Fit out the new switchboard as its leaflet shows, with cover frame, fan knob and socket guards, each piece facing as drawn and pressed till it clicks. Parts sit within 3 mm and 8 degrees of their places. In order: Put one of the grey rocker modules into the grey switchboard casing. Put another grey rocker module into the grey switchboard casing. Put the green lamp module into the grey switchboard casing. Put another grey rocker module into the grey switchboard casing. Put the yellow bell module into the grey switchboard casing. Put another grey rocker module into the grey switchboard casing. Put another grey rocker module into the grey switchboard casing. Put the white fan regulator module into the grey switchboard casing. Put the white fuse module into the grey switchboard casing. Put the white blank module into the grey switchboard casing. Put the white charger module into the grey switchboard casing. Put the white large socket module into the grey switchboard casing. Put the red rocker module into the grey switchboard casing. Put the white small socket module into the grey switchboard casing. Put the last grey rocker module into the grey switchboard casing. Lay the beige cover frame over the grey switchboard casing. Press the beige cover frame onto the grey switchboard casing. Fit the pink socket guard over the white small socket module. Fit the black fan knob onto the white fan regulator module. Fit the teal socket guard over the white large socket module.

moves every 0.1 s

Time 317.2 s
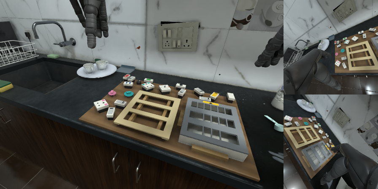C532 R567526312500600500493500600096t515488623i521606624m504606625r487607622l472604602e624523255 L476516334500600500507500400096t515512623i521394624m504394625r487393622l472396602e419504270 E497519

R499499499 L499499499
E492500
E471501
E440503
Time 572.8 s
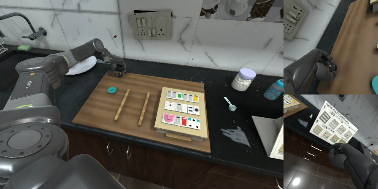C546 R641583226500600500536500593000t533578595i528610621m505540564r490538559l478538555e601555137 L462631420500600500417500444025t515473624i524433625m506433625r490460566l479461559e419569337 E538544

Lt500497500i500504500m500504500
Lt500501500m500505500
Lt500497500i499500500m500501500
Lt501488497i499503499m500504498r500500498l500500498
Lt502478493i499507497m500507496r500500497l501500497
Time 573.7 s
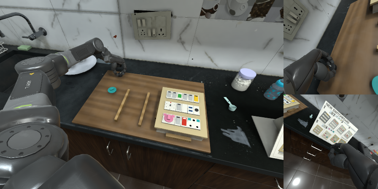C546 R641583226500600500536500593000t533578595i528610621m505540564r490538559l478538555e601555137 L462629420499600500417499444020t516470624i523435625m505436625r490460562l479460555e418568337 E538544

L511471488500499500500i499511497r500500497l500500498
L520465480500498500500
L528464470500497500500r500500497l500499498
L535470463500497500500
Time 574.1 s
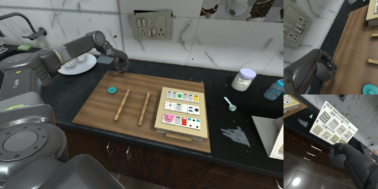C546 R641583226500600500536500593000t533578595i528610621m505540564r490538559l478538555e601555137 L470617413499600500419500441020t515471624i524436625m505436625r491460559l479460553e412563333 E538544

L540479457500496500500
L542490455499496499500r499499499l500499499e492492495
L543496455499496499500
L543499455499496500500
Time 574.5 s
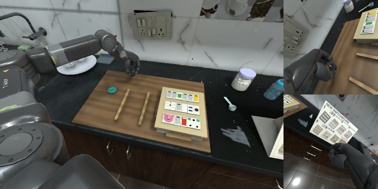C546 R641583226500600500536500593000t533578595i528610621m505540564r490538559l478538555e601555137 L486611395500600500422500437020t515471624i524436625m505436625r490459557l478459552e408560331 E538544

L544500454499495500500r500499499l500499499
L543500455500495499500
L543500454499496499500
L543500454499496500500r500498499
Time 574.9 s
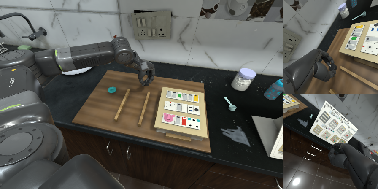C546 R641583226500600500536500593000t533578595i528610621m505540564r490538559l478538555e601555137 L504611376500600500426500432020t515471624i524436625m505436625r490458556l478458551e412561334 E538544

L543499454499496500500e528505517
L542499456500496500500e533504518
L538500461500496500500
L532502466500497500500
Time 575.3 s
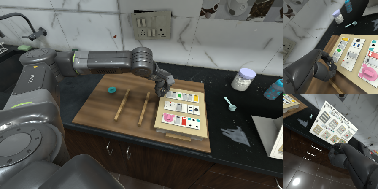C546 R641583226500600500536500593000t533578595i528610621m505540564r490538559l478538555e600555137 L522611359500600500430500428020t515471624i524436625m505436625r490457556l478458551e425564341 E538544

L523505475499497500500
L515506484
L508507492
L502505497
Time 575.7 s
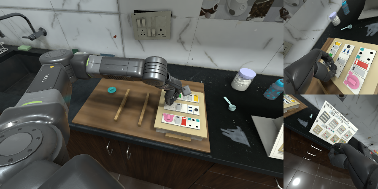C546 R641583226500600500536500593000t533578595i528610621m505540564r490538559l478538555e600555137 L529613351500600500432500427020t515471624i524436625m505436625r490457556l478458551e433567345 E538544

L500503500
hold
hold
hold
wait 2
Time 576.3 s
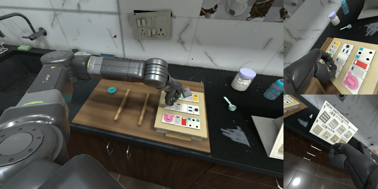C546 R641583226500600500536500593000t533578595i528610621m505540564r490538559l478538555e600555137 L529614351500600500432500427020t515471624i524436625m505436625r490457556l478458551e434567345 E538544

L498499502
hold
hold
hold
L500501500501499500500
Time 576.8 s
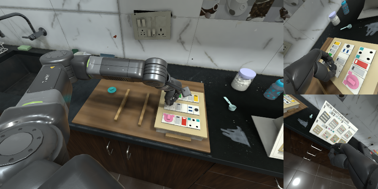C546 R641583226500600500536500593000t533578595i528610621m505540564r490538559l478538555e600555137 L529614351500600500432500427020t515471624i524436625m505436625r490457556l478458551e433567344 E538544

L500502500501498499500
L500504500500498499500
L499505500
L499505500
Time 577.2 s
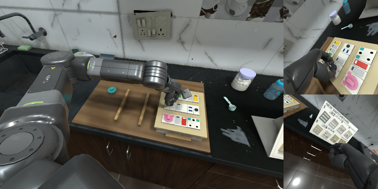C546 R641583226500600500536500593000t533578595i528610621m505540564r490538559l478538555e600555137 L529615351501600500434501425020t515471624i524436625m505436625r490457556l478458551e433568344 E538544

L499505501
L500505501
L500505501
L499505501
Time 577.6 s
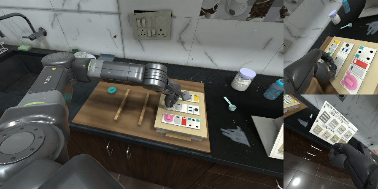C546 R641583226500600500536500593000t533578595i528610621m505540564r490538559l478538555e600555137 L529617351501600500434501425020t515471624i524436625m505436625r490457556l478458551e433569344 E538544

L499506501
L499507501
L499509501
L499511501
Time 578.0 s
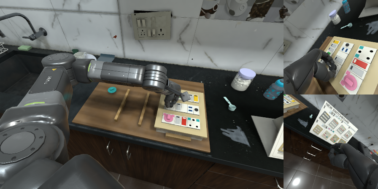C545 R641583226500600500536500593000t533578595i528610621m505540564r490538559l478538555e601555137 L529618351501600501434502425020t515471624i524436625m505436625r490457556l478458551e433569345 E538544

L499512501
L499514502
L499515502
L499516501
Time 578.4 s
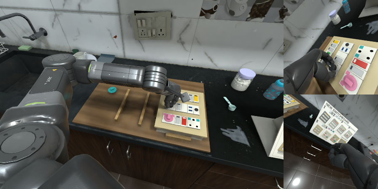C545 R642583227500600500536500593000t533578595i528610621m505540564r490538559l478538555e601555138 L529619352502600501434502425020t515472624i524437625m505437624r490457556l478458551e434570345 E538544

L500501503500500500500
L500501502499500501500
hold
hold
